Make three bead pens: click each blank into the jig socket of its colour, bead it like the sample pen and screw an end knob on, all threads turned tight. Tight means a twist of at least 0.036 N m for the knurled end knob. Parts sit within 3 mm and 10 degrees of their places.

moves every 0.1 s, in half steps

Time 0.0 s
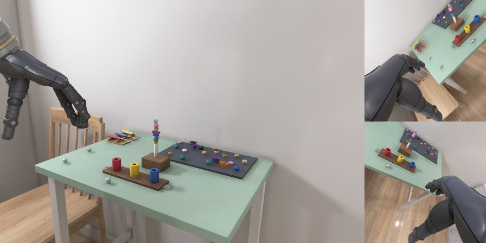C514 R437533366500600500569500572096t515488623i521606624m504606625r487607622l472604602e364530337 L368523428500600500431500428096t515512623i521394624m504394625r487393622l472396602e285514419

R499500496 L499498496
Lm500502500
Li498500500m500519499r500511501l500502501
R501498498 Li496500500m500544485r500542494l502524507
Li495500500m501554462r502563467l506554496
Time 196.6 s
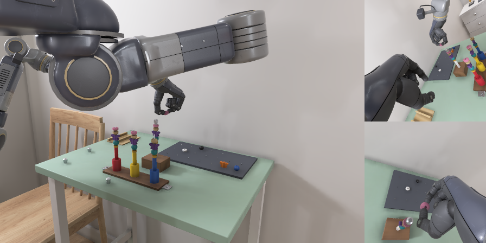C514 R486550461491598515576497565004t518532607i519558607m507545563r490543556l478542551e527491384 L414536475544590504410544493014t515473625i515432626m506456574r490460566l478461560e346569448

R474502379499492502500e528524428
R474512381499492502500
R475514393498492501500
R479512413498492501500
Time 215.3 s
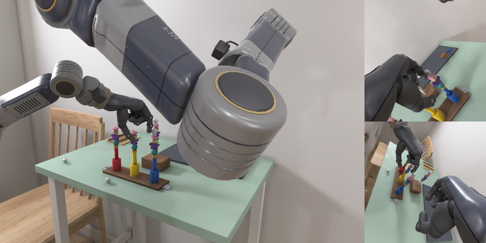C514 R513536406489598514437483576014t517527606i517567608m506544574r490540566l479539559e510516316 L471555428528594519423534446024t515481624i516428625m506456574r490459565l478461560e368554412

L526498512
L529498492
L518498474i500498500
L501498467
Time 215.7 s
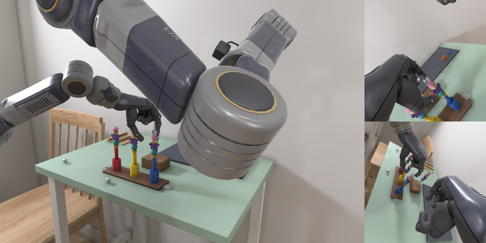C514 R514536407489598513437483576014t517527606i517567608m506544574r490540566l479539559e510516316 L477555428528594520423534446026t515481624i514424625m507456574r490459565l478461560e373554413

L482498472i501502500
L469498484
L466500505i500504500
L473500524
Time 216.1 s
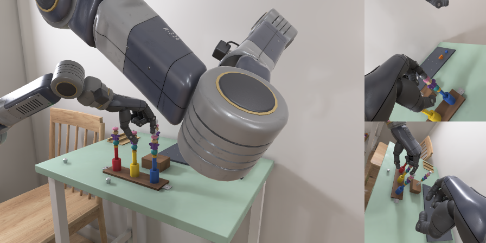C514 R514536406489598514437483576014t517527606i517567608m506544574r490540566l479539559e510516316 L472555425528594520423534447024t515481624i515426625m507456574r490459565l478461560e369554412

L494500531i499501500
L514500527
L528498511i500499500
L529498492
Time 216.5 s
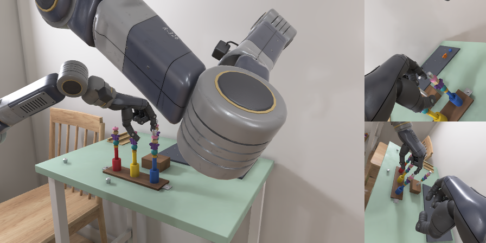C514 R514536406489598513437483576014t517527606i517567608m506544574r490540566l479539559e510516316 L474555430528594520423534446024t515481624i514427625m507456574r490459565l478461560e371554413

L516498475
L501498467
L482500472
L467498486
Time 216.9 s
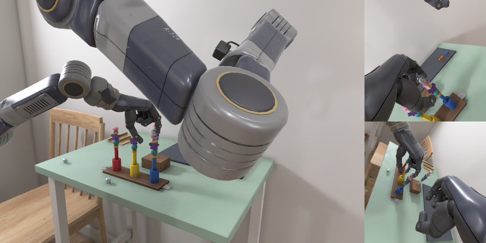C514 R514536406489598514437483576014t517527606i517567608m506544574r490540566l479539559e510516316 L476555425528594520423534447026t515481624i515424625m507456574r490459565l478461560e372554413

L467500507i500503500
L476500525i500502500
L496498530
L514500527i500499500
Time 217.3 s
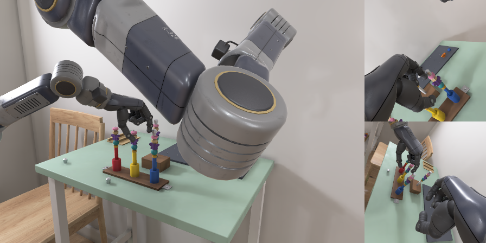C514 R513536406489598514437483576014t517527606i517567608m506544574r490540566l479539559e510516316 L471555428528594519423534446024t515481624i515427625m507456574r490459565l478461560e368554412

L525498510
L527498493i500497500
L518498474
L503498464i500499500
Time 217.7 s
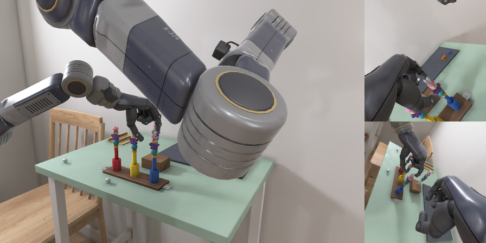C514 R514536407489598513437483576014t517527606i517567608m506544574r490540566l479539559e510516316 L477555428528594520423534446026t515481624i515424625m507456574r490459565l478461560e373554413

L482500470i500501500
L467498486i500502500
L467500507i500503500
L476500525
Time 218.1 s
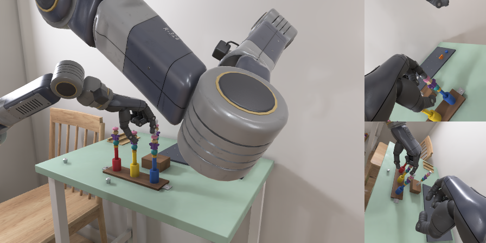C514 R514536406489598514437483576014t517527606i517567608m506544574r490540566l479539559e510516316 L472555425528594520423534447025t515481624i515426625m507456574r490459565l478461560e369554412

L496500530
L514500527
L525498510
L529498492
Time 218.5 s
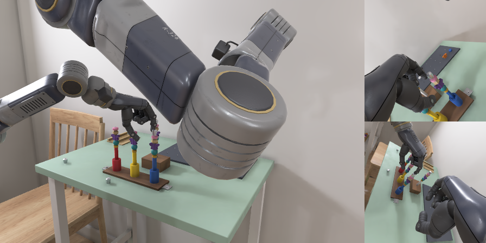C514 R514536406489598513437483576014t517527606i517567608m506544574r490540566l479539559e510516316 L474555430528594520423534446024t515481624i515427625m507456574r490459565l478461560e371554413

L518498474i500498500
L501498465
L482498472
L469498485i500503500
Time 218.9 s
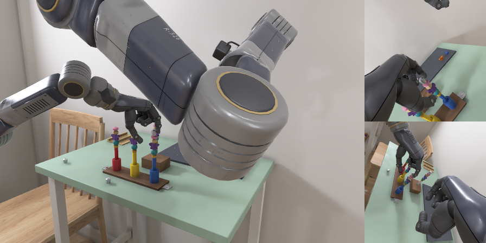C514 R514536406489598514437483576014t517527606i517567608m506544574r490540566l479539559e510516316 L476555425528594520423534447026t515481624i515423625m507456574r490459565l478461560e372554413

L467500507i500503500
L475500523i500503500
L494500531
L512500528
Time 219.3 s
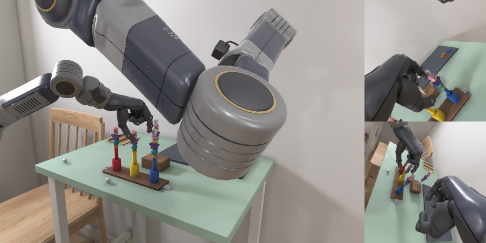C514 R513536406489598514437483576014t517527606i517567608m506544574r490540566l479539559e510516316 L471555428528594519423534446024t515481624i515428625m507456574r490459565l478461560e368554412

L526498512i499499500
L529498492i499498500
L518498474i500498500
L503498464i501500500
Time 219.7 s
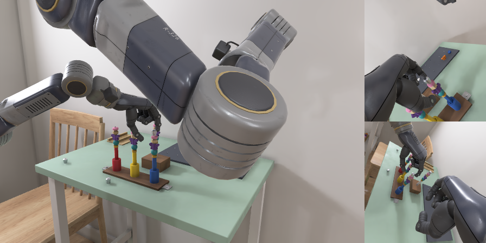C514 R514536407489598513437483576014t517527606i517567608m506544574r490540566l479539559e510516316 L477555428528594520423534446026t515481624i514424626m507456574r490459565l478461560e373554413

L483500469
L469500485
L467500507i500503500
L473498522
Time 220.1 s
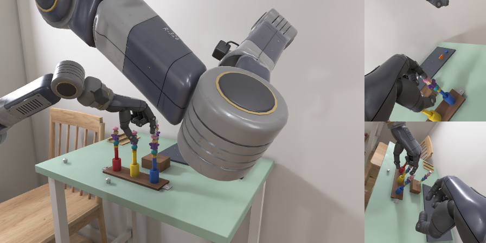C514 R514536406489598514437483576014t517527606i517567608m506544574r490540566l479539559e510516316 L472555425528594520423534447024t515481624i515426625m507456574r490459565l478461560e369554412

L480498518
L485500506i500499500
hold
L495500497
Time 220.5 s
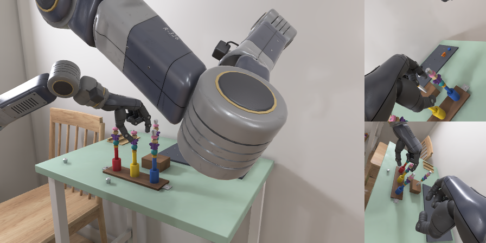C514 R514536406489598513437483576014t517527606i517567608m506544574r490540566l479539559e510516316 L470555427528594520423534446025t515481624i515426626m507456574r490459565l478461560e366554411

hold
hold
L502500499
L509500502
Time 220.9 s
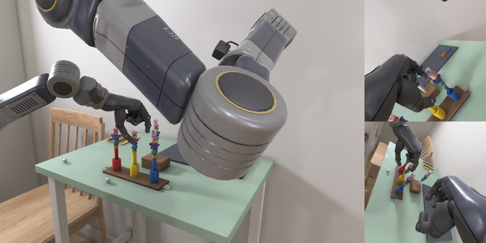C514 R514536406489598514437483576014t517527606i517567608m506544574r490540566l479539559e510516316 L470555427528594520423534446025t515481624i515426626m507456574r490459565l478461560e366554411

L515500510
L520500520
L525500510
L528500495i500496500
